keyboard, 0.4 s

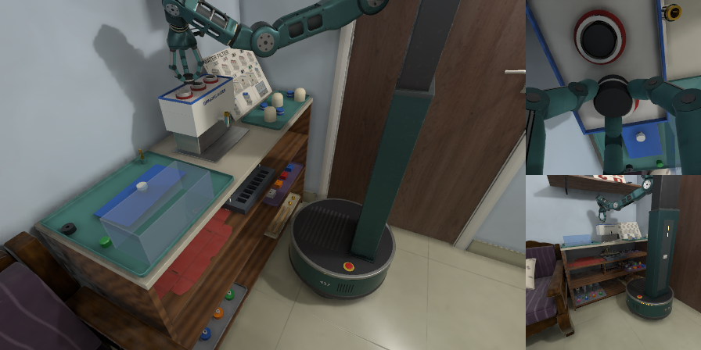R -266 298 969, -1 100 5, 37 5 -93, 32, tips 0 -25 152, 21 12 152, -21 12 152. Base. Camera 1362, -1 61 79, 100 2 0

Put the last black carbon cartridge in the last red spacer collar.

> a15 f11 s23 k2 e2 l1 x15
